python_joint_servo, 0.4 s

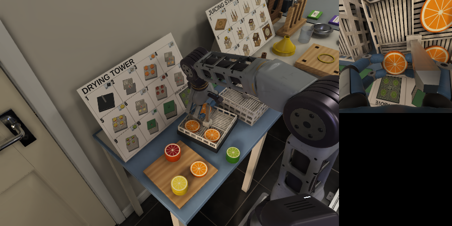R joints 10 -1 110 -11 67 -98, 707 -117 849, 4 -19 -98, -3 98 -19, 41, tips 19 -30 132, 18 27 130, -18 27 130, -18 -28 131. Torso joints 79. Camera 301 393 1538, 52 -44 -73, -71 -70 -9
arm.servo_j([0.174, -0.009, 1.921, -0.196, 1.167, -1.709])
arm.gripper.move(0.041)
arm.move_thumb(0.019, -0.030, 0.132)
arm.move_index(0.018, 0.027, 0.130)
arm.move_middle(-0.018, 0.027, 0.130)
arm.move_ring(-0.018, -0.028, 0.131)
torso.move(0.079)

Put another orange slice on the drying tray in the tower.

arm.servo_j([0.173, -0.004, 1.937, -0.198, 1.146, -1.703])
arm.gripper.move(0.043)
arm.move_thumb(0.019, -0.031, 0.132)
arm.move_index(0.018, 0.028, 0.130)
arm.move_middle(-0.018, 0.028, 0.130)
arm.move_ring(-0.018, -0.030, 0.131)
